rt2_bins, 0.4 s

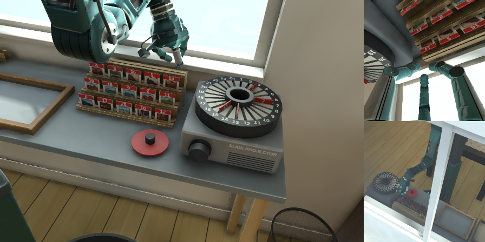R 461 111 196, 45 15 -88, 38 86 34, 21, tips 0 -19 153, 16 9 152, -16 9 153. Base. Camera -99 -412 591, 59 50 -63, 69 -72 7

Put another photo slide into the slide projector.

0 110 184 129 193 142 63 220 128 128 128 128 128 128 128 128 128 128 128 128
